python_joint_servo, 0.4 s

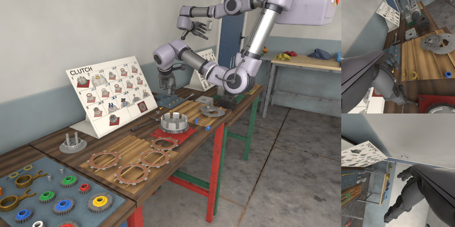R joints 71 -4 17 104 97 -152, 642 -368 339, -59 -67 -44, 68 -71 17, 96, tips 15 -12 123, 26 105 124, 5 106 125, -16 106 122, -40 102 103. L joints 6 11 106 38 -92 -49, 442 245 120, -8 6 -100, -53 85 9, 27, tips 16 -17 111, 23 -74 109, 5 -44 74, -11 -41 66, -27 -38 59. Torso joints 599. Base. Camera -211 1072 492, 57 -72 -40, -78 -62 2
right.servo_j([1.246, -0.066, 0.297, 1.815, 1.686, -2.655])
right.gripper.move(0.096)
right.move_thumb(0.015, -0.012, 0.123)
right.move_index(0.026, 0.105, 0.124)
right.move_middle(0.005, 0.106, 0.125)
right.move_ring(-0.016, 0.106, 0.122)
right.move_little(-0.040, 0.102, 0.103)
left.servo_j([0.097, 0.186, 1.845, 0.659, -1.612, -0.853])
left.gripper.move(0.027)
left.move_thumb(0.016, -0.017, 0.111)
left.move_index(0.023, -0.074, 0.109)
left.move_middle(0.005, -0.044, 0.074)
left.move_ring(-0.011, -0.041, 0.066)
left.move_little(-0.027, -0.038, 0.059)
torso.move(0.599)
base.move(0.000, 0.000, 0.000)

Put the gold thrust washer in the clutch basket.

right.servo_j([1.259, -0.067, 0.271, 1.818, 1.682, -2.642])
left.servo_j([0.095, 0.186, 1.847, 0.657, -1.611, -0.853])
left.gripper.move(0.028)
left.move_thumb(0.016, -0.016, 0.109)
left.move_index(0.024, -0.076, 0.110)
left.move_middle(0.005, -0.043, 0.074)
left.move_ring(-0.011, -0.040, 0.066)
left.move_little(-0.027, -0.038, 0.060)
base.move(-0.014, -0.022, -0.043)
